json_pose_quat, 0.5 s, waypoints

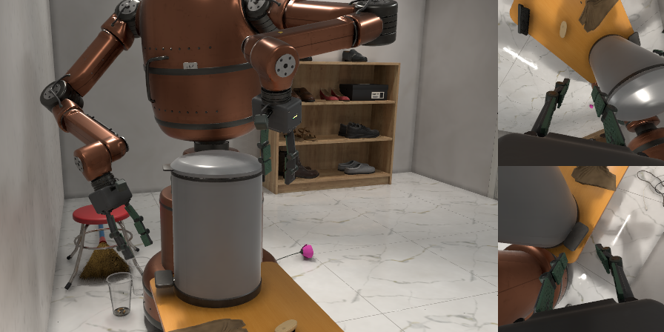R 479 39 432, -11 44 -89, 99 -2 -13, 69. L 453 441 682, -36 -10 -93, -22 -96 19, 54. Camera 1432 834 918, -88 -42 -21, -43 90 1
{"right": {"position": [0.479, 0.039, 0.432], "rotation": [0.203, -0.704, -0.670, -0.118], "gripper": 0.069}, "left": {"position": [0.453, 0.441, 0.682], "rotation": [0.075, 0.974, -0.127, -0.173], "gripper": 0.054}}

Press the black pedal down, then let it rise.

{"done": true}
